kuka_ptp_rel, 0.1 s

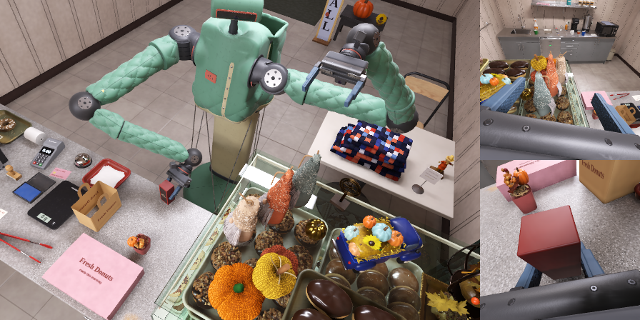R joints 81 18 -125 124 -162 103 133, 595 1 71, 80 -17 -57, -21 -98 0, 51. L joints 36 93 21 125 -90 74 23, 522 499 840, 93 -13 -35, -19 -97 -16, 110. Torso joints 767. Camera 1230 536 1313, -62 -20 -76, -45 89 12

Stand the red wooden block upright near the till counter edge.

R: PTP_REL {A1 -0.50, A2 -0.10, A3 -0.25, A4 -0.54, A5 -0.47, A6 -0.22, A7 0.10}
R: GRIP(41.8)
